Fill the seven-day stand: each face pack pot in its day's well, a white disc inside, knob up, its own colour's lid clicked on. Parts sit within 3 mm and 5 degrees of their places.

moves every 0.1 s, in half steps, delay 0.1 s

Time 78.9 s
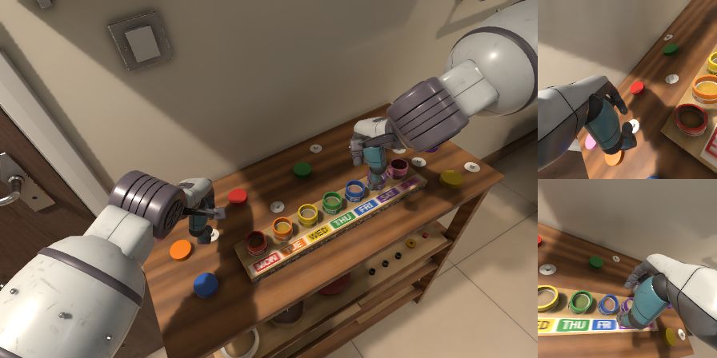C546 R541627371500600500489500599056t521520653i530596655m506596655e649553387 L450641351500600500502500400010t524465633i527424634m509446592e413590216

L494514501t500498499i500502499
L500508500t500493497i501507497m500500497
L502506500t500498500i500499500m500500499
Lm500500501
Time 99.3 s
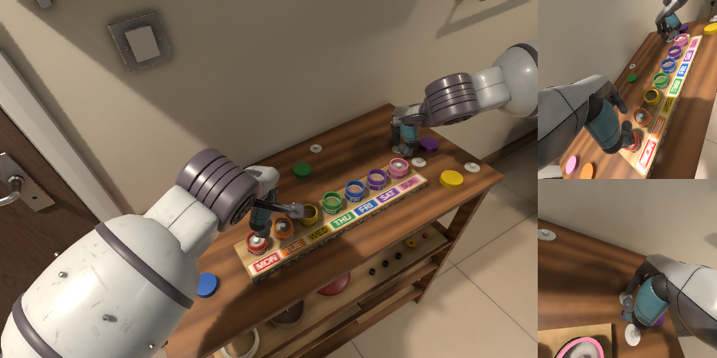C546 R574649411500600500497500600000t524544634i528571636m509554592e688571375 L484627342500600501484500401008t524462633i527422636m509446593e412588224

Rt500499499i500499499 L495500497
Rt500501498i500498498
R500500500t501503498i501497498m500500497
Rm500499496
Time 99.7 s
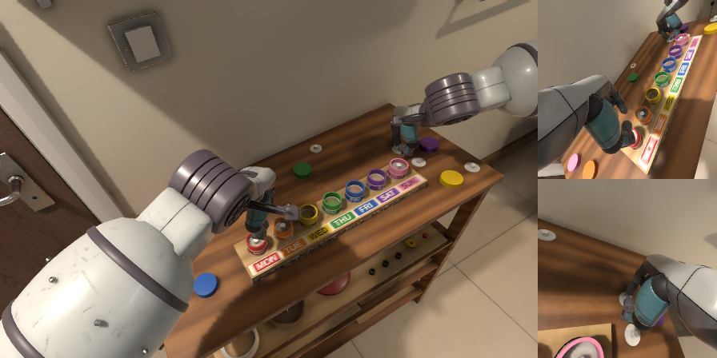C546 R574650411500600500498500600000t524544633i527570635m509554592e688571375 L484627342500600500484500401008t524462633i527422636m509446593e412588223

R500494500m500500496
R500488498t500504498i500496498m500500496
R497480497t500503499i500497499m500500496
R488468484m500500496
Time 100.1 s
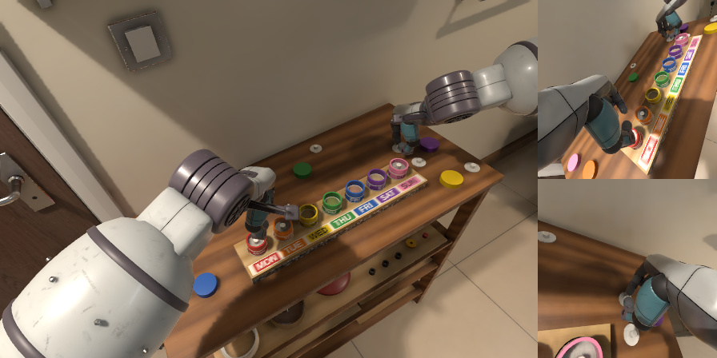C546 R574647411500600500498500600000t524544633i527570635m509554586e688570375 L484627342500600500484500401008t524462633i527422636m509446593e412588223

R478456470m500501497
R463448451e469470516
R451446434e456466521
R441450420e439462527
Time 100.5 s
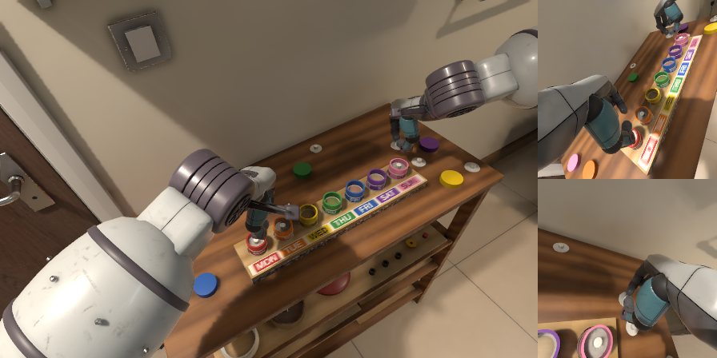C546 R567637401500600500497500600000t524544633i527570636m509555583e682565377 L484627342500600500484500401008t524462633i527422636m509446593e412588223

R438456416t501504498i501496498m500500499
R438462416m500501497
R438468416t501505498i501495498
R448482428i501495497m500501497e419472524
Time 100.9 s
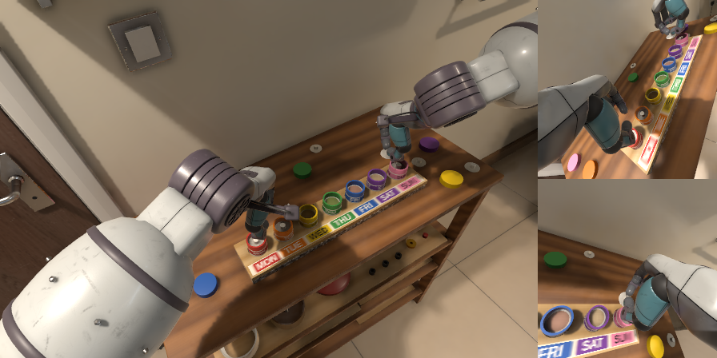C546 R555629384500600501498499600000t524544633i528570636m509556581e667559383 L484627342500600500484500401008t524462633i527422636m509446593e412588224

R460498444
R475512465t501506497i501494497
R488520484t501505498i501496498
R497518497t500503499i500497499m500499501
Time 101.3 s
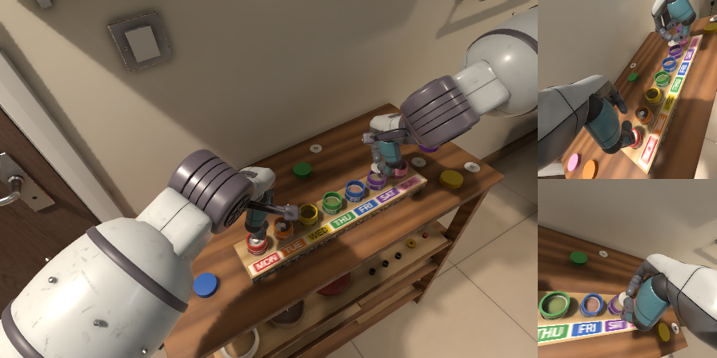C546 R549631376500600500498500600000t524544633i528570636m509556579e657557386 L484627342500600500484500401008t524462633i527422636m509446593e412588223

R500512500m500499502
Rm500499503
Rm500500503
hold
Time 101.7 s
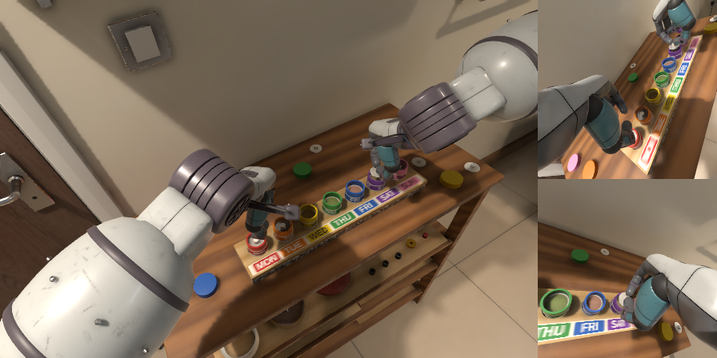C546 R549632376500600500497500600000t524544634i527569636m509555582e657558386 L484627342500600500484500401008t524462633i527422636m509446593e412588223

hold
R500502500
R502504500
R502506500
R500508502
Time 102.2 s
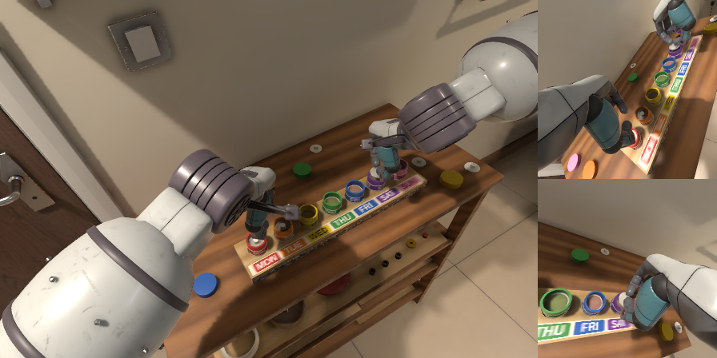C546 R550633376500600500497500600000t524544634i527569636m509555583e657559386 L484627342500600500484500401008t524462633i527422636m509446593e412588223

R500510500
R500510500
R500510500
R500510500
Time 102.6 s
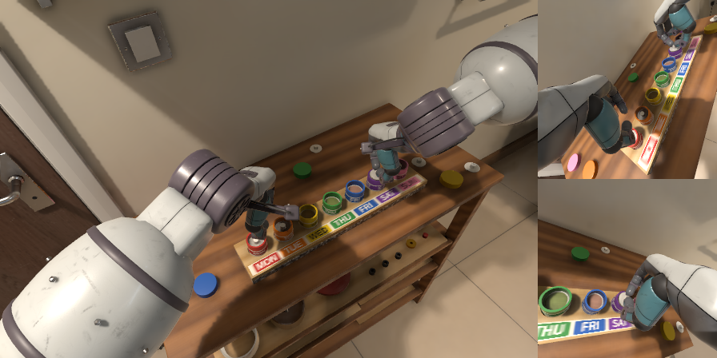C546 R550635376500600500497500600000t524544634i527569636m509555583e656560386 L484627342500600500484500401008t524462633i527422636m509446593e412588223

R500510500
R500510500
R500508500t500502499i500498499
Rt500501500i500499500
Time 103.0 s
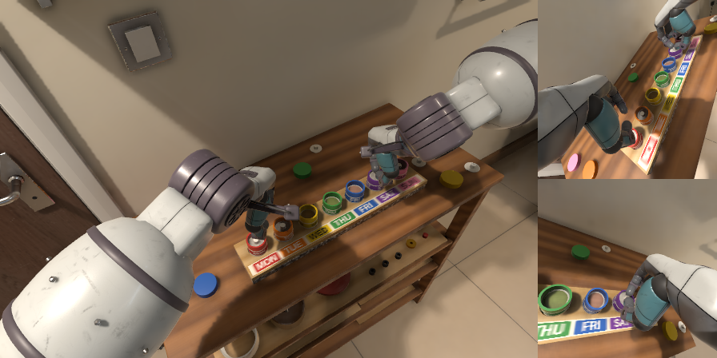C546 R550637376500600500497500600000t524544634i527569636m509555583e656561387 L484627342500600500484500401008t524462633i527422636m509446593e412588223

R500498500t500499500i500501500
hold
Rt500498500i500502500
Rt500497500i499503500m500500501
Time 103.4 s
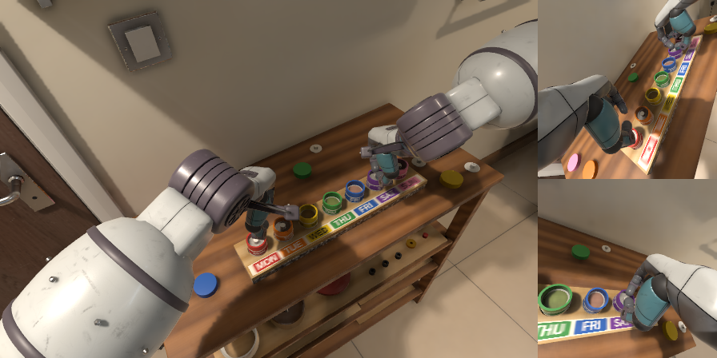C546 R550637376500600500497500600000t524543634i527570636m509555583e656561387 L484627342500600500484500401008t524462633i527422636m509446593e412588223

Ri499504500
hold
Rt500502500i500501500
R500498500t500498500i499504500m500500501
R500494500i499506500m500499505
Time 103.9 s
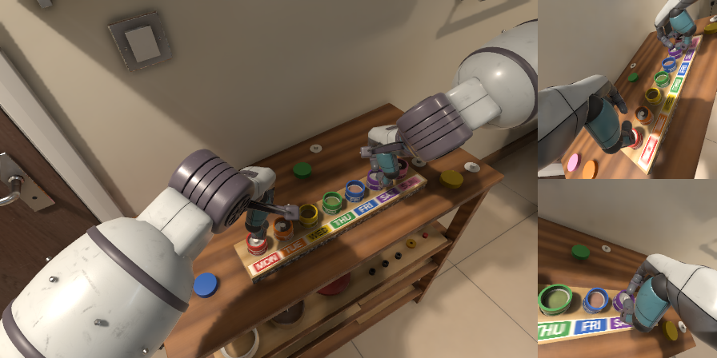C546 R550637376500600500497500600003t524542634i527574636m509555584e656561386 L484627342500600500484500401008t524462633i527422636m509446593e412588223

R500486500i499504500m500499506
R500476500i500501500m500500506
R510474508500498500500m500500504
R527476518500494500500
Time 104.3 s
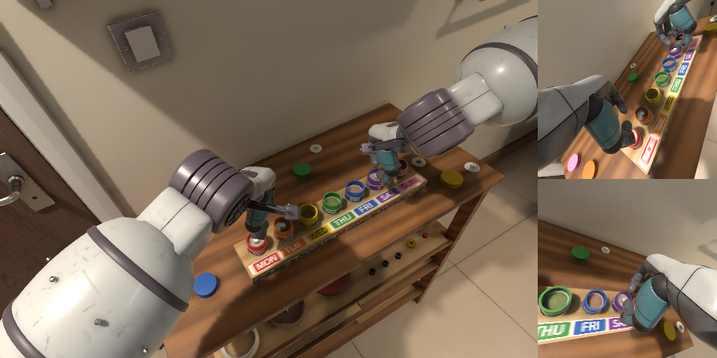C546 R550633376500600500497500600007t524539634i526579636m509554591e658559386 L484627342500600500484500401008t524462633i527422636m509446593e412588223

R551492531498486500500e587502470
R568508543498476500500m500500501e619518457
R576518549500470500500e629528446
R575522547500468502500e631538437
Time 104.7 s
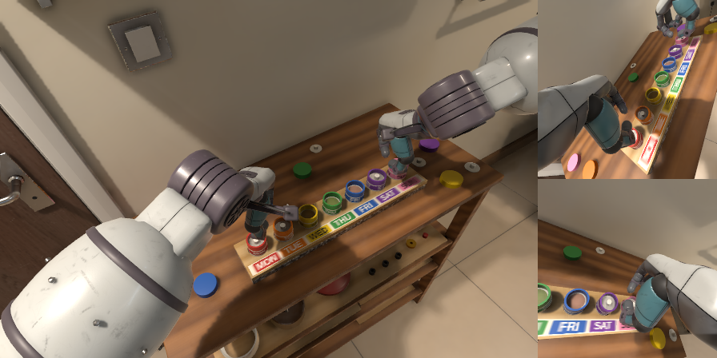C546 R560632383501600499485501599007t524539634i526578636m509554592e679562378 L484627342500600500484500401008t524462633i527422636m509446593e412588223

R575524547500468502500e627540430
R575526547500468502500e615538425
R571526545500472502500
R561526539500478502500 L500500500
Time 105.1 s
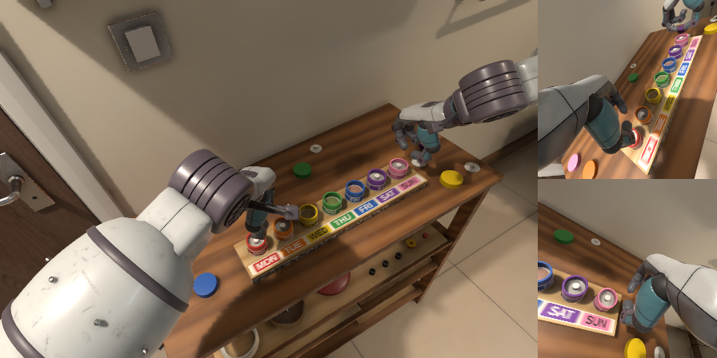C546 R575637393501600500463500593007t524539634i526578636m509554593e702569364 L484627342500600500484500401008t524462633i527422636m509446593e412588223

R542524527500486500500
R522524515
R508518506
R502512501
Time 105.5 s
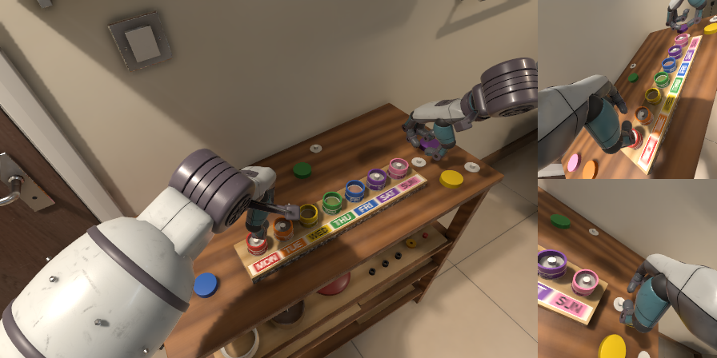C546 R583642398501600500455500589007t524539634i526578636m509554593e708573359 L484627342500600500484500401008t524462633i527422636m509446593e412588223

R500506500
hold
hold
R500502500
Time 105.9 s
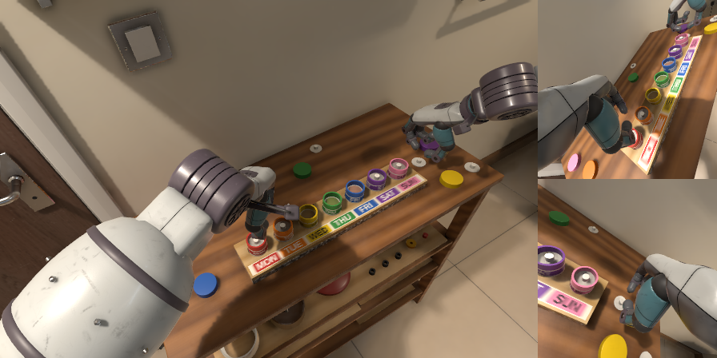C546 R583643398500600500455500589007t524539634i526578636m509554593e708573359 L484627342500600500484500401008t524462633i527422636m509446593e412588223

R500508500
R500516500
R500522500
R500526498
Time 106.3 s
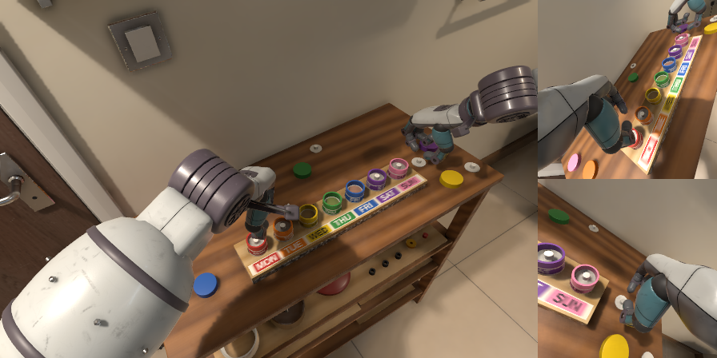C546 R583646398501600500455500590007t524539634i526578636m509554593e708574360 L484627342500600500484500401008t524462633i527422636m509446593e412588223

R500522500500500502500
R500516500t500502500i500498500
R500510500t501505500i501494500
R500506500
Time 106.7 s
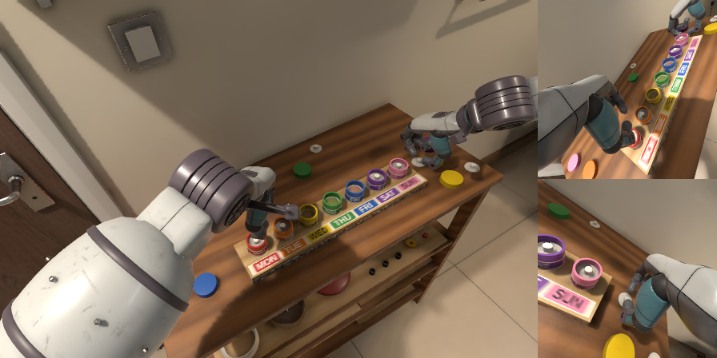C546 R583650398500600500455500590004t524541634i526576636m509554593e708575360 L484627342500600500484500401008t524462633i527422636m509446593e412588223

Rt500504500i500494500
Rt500503500i501494500
Ri501494500
Rt500500498i500499498
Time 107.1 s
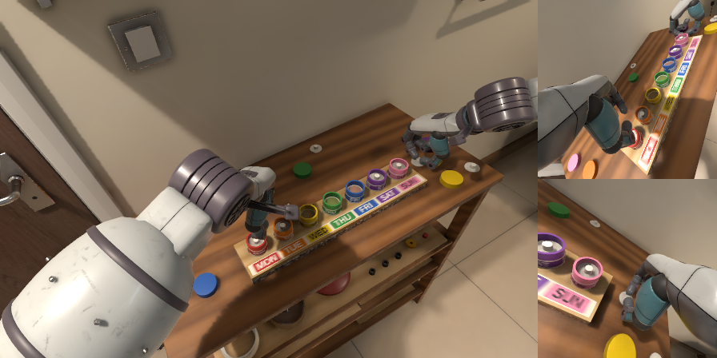C546 R583650398500600500455500590000t524544634i527570637m509554593e708575360 L484627342500600500484500401008t524462633i527422636m509446593e412588223

Rt500502497i500498497m500500497
R500500500m500499496
R500498500t501504499i501497499m500500496
R500494500i501496499m500500496
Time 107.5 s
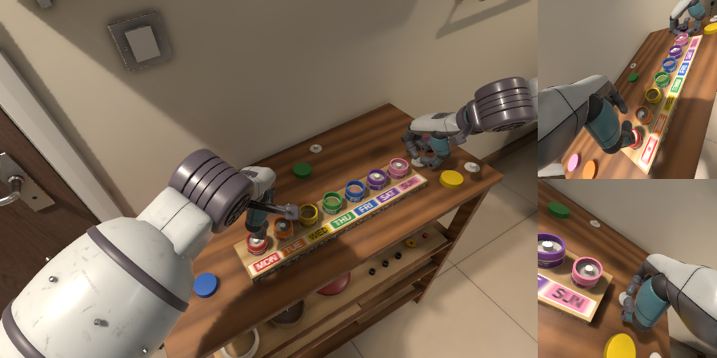C546 R583650398500600500455500590000t524544633i527570635m509554589e708575360 L484627342500600500484500401008t524462633i527422636m509446593e412588223

R500486500t501505499m500500496
R498478499t501505498i501495498m500500496e500486500
R493460496t500504498i500496498m500500496
R483444490t500503499i500497499m500500497
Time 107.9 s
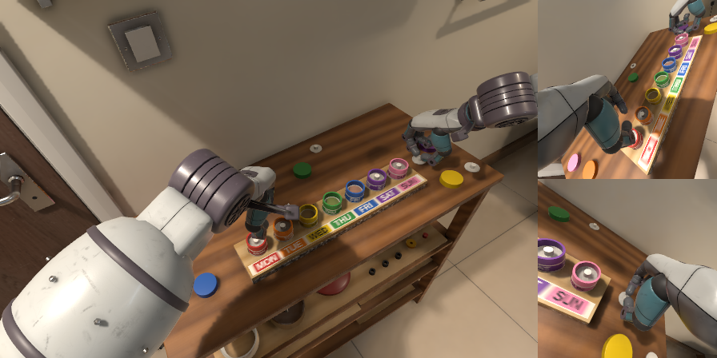C546 R582645397499600500455500590000t524544633i528570636m509554584e708573360 L484627342500600500484500401008t524462633i527422636m509446593e412588223

R464432480m500501498
R445430470500498498500m500501500
R426440458e434456549 Le500502500
R416458452500496498500e423456556
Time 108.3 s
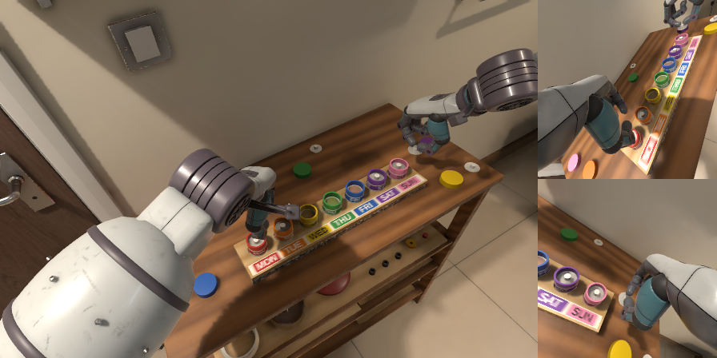C546 R572631391500600500455500589000t524544633i527569636m509555582e700567366 L484627342500600500484500401008t524462633i527422636m509446593e412588224

R409474448500496500500e407458558
R407486449500496500500
R407496447498496500500t501504498i501497498
R407498447498494500500i501496498m500500498e391474549
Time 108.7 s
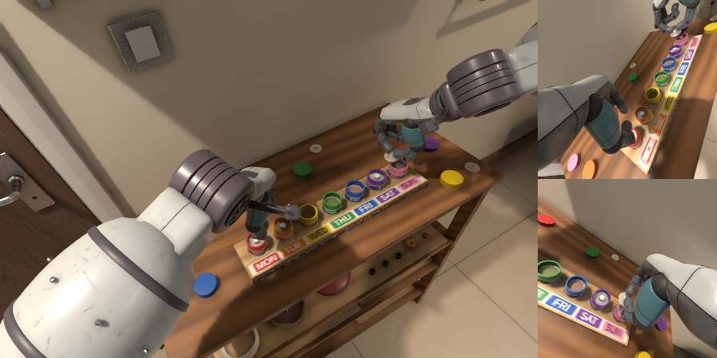C546 R554628380500600500452500588000t524544633i527569636m509555583e680560377 L484627342500600500484500401008t524462633i527422636m509446593e412588224

R406502445500494500500t501505498m500500497e386478546
R408502444500494500500t501506497i501495497e382480539
R408504444m500501498e379486534
R409502448500496502500e383486526
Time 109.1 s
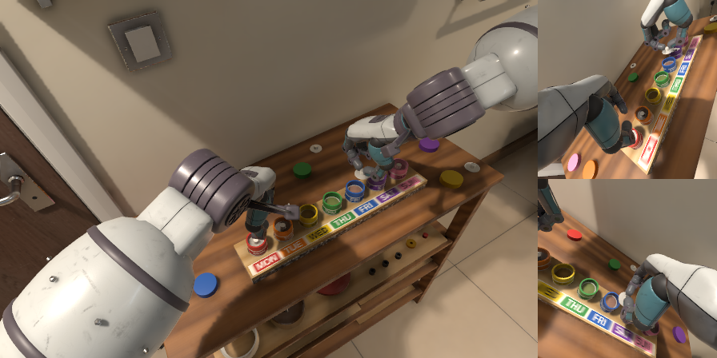C546 R535628369501600500449501586000t524544633i528569636m509555580e655555386 L484627342500600500484500401008t524462633i527422636m509446593e412588224

R423506455e398494519
R442510465e423498513
R466516479498498500500
R481514490t501505498
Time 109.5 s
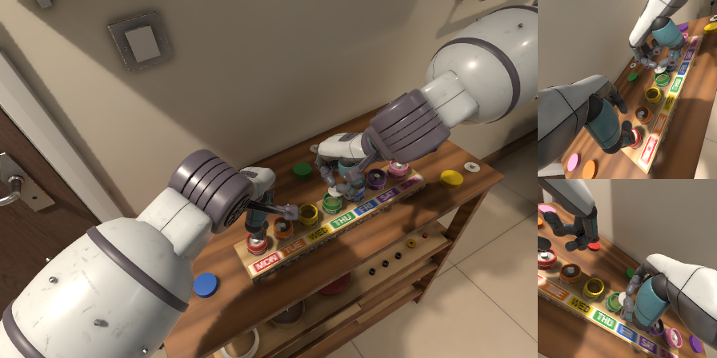C546 R522630361500600500448500585000t524544633i528569636m509556579e638555388 L484627342500600500484500401008t524462633i527422636m509446593e412588224

R495514497t501503498i500497498
R500510500t501503499i500498499m500499502
Rm500499503
R500502500m500499503
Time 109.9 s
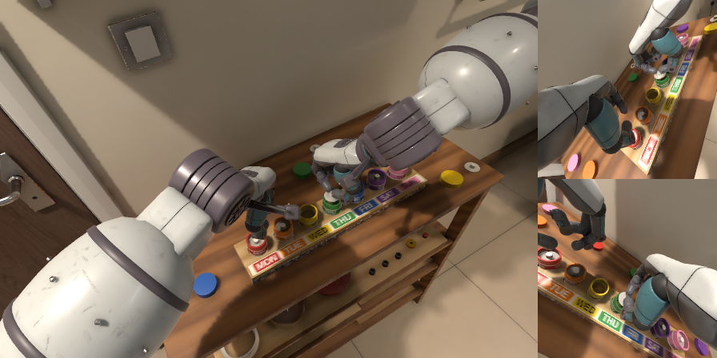C546 R521632361500600499448501585000t525544633i527570636m509555581e637556389 L484627342500600500484500401008t524462633i527422636m509446593e412588224

Rm500500502
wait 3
R502502501502500500500
R503504503
R500508502
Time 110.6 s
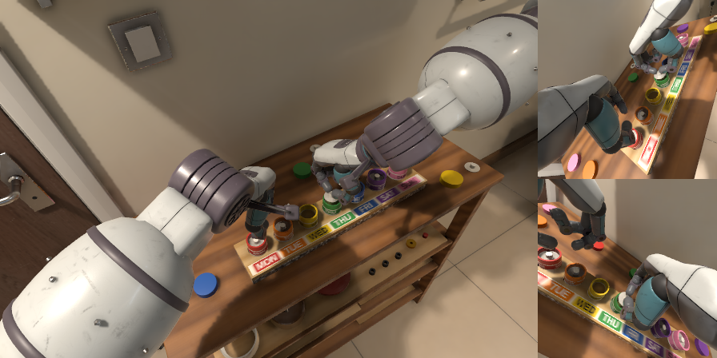C546 R521633361500600500447500585000t525544634i527570636m509555583e637556389 L484627342500600500484500401008t524462633i527422636m509446593e412588224

R500510502
R500510500
R500510500
R500510500
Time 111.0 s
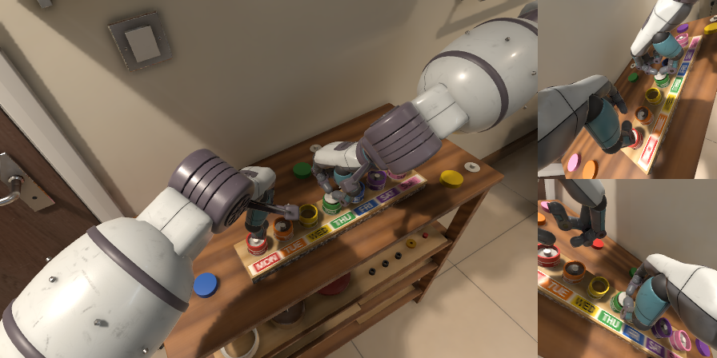C546 R521634361500600500447500585000t525544634i527570636m509555583e637558389 L484627342500600500484500401008t524462633i527422636m509446593e412588224

R500510500
R500510500
R500508500t500501499i500499499
R500502500t499500500i500499500
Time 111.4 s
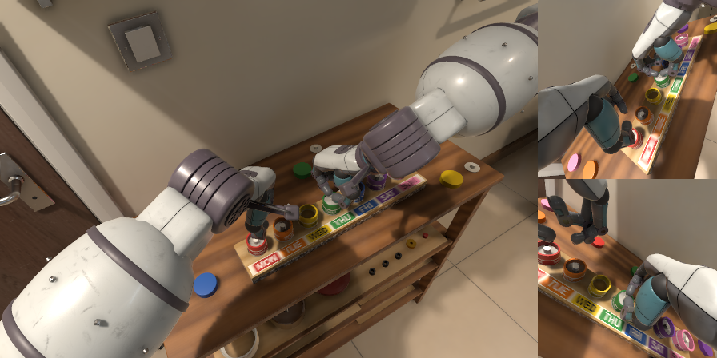C546 R521637361500600500447500585000t525544634i527570636m509555583e636559389 L484627342500600500484500401008t524462633i527422636m509446593e412588224

Rt500499500i500501500
hold
Rt501498500i500502500
Rt500497500i499504500m500499505
